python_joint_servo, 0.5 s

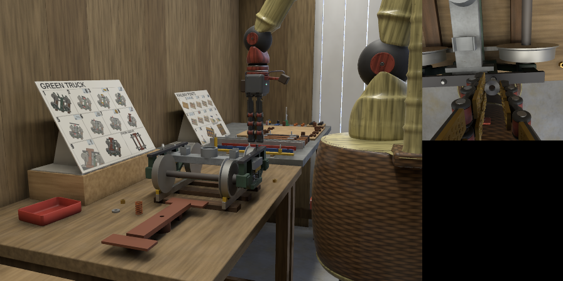R joints 8 -13 38 122 0 33 -8, 372 -43 190, 0 0 -100, 0 -100 0, 19. Torso joints 259. Base. Camera 62 1103 364, 37 -92 -16, -93 -37 -1
arm.servo_j([0.131, -0.222, 0.659, 2.132, 0.005, 0.571, -0.133])
arm.gripper.move(0.019)
torso.move(0.259)
base.move(0.000, 0.000, 0.000)

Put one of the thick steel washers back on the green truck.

arm.servo_j([0.136, -0.222, 0.659, 2.132, 0.007, 0.571, -0.139])
arm.gripper.move(0.010)
